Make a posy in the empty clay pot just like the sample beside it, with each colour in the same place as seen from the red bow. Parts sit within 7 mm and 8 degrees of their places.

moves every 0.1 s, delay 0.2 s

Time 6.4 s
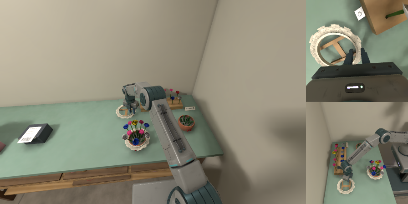C542 R460681417500600500595500469023e502582350

hold
hold
hold
hold
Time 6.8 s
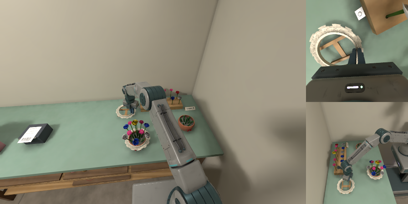C542 R460681417500600500595500469005e502582350

hold
R508489496500499500500
R517478491500498500500
R532473483500496500500e526460489
R543480476500493499500e531457486
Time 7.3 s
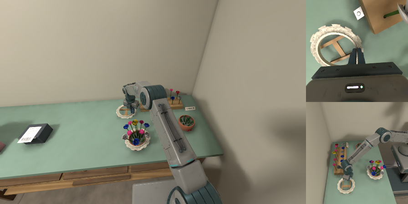C542 R462678416500600500595500469004e503581349

R550485473500492498500e533458483
R551485473500492498500
R551485473500492498500
R552485474500492498500
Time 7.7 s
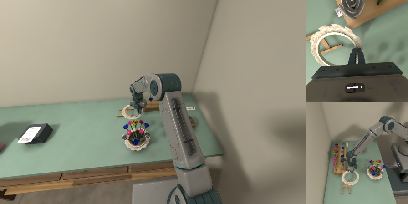C542 R479670407501600501598499478004e514564344

R552485475500492498500
R553485478500493498500
R554485481500492498500
R555485483500492498500
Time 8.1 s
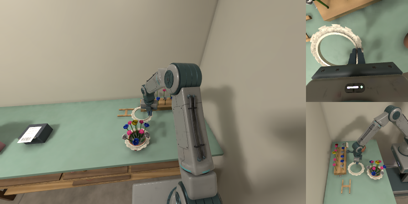C542 R499664397503600502599497489004e526550335

R555485486500492498500
R556485489500492498500
R557485493500492498500
R557484496500492498500
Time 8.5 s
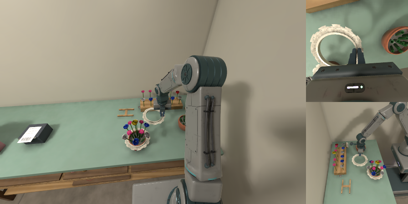C542 R521658391505600503600495500004e537541326

R557485498500493498500
R557485501500493499500e526495488
R557485503500492499500e526497490
R558486504501492498500e525498491
